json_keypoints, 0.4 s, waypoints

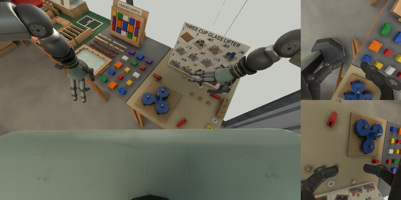R 415 -279 216, 2 47 -88, 36 82 45, 45, tips 0 -32 129, 23 101 131, 0 31 131, -23 101 131. L 447 309 223, 0 0 -100, 97 -22 1, 39, tips 0 29 145, 23 -102 129, 0 -27 146, -23 -102 129. Base. Camera 116 -2 720, 42 0 -91, -1 -100 0
{"right": {"points": [412.8, -335.5, 321.3, 403.6, -305.1, 201.0, 427.3, -252.0, 230.2], "thumb": [0.0, -32.3, 129.1], "index": [23.0, 100.6, 131.0], "middle": [0.0, 30.5, 130.5], "ring": [-23.0, 100.6, 131.0]}, "left": {"points": [446.3, 309.6, 343.1, 475.5, 302.8, 223.3, 418.2, 315.8, 223.0], "thumb": [0.0, 29.2, 144.6], "index": [23.0, -102.4, 129.2], "middle": [0.0, -27.2, 146.1], "ring": [-23.0, -102.2, 129.0]}, "base": [0.0, 0.0, 0.000]}

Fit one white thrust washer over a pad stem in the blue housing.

{"right": {"points": [434.0, -284.8, 321.2, 421.0, -268.6, 198.8, 436.2, -210.7, 221.6], "thumb": [0.0, -31.9, 129.0], "index": [23.0, 103.6, 128.1], "middle": [0.0, 30.8, 130.6], "ring": [-23.0, 103.6, 128.1]}, "left": {"points": [446.2, 310.1, 343.3, 475.4, 303.2, 223.4, 417.9, 316.3, 223.1], "thumb": [0.0, 29.7, 144.6], "index": [23.0, -102.2, 129.7], "middle": [0.0, -28.2, 146.0], "ring": [-23.0, -102.3, 128.9]}}
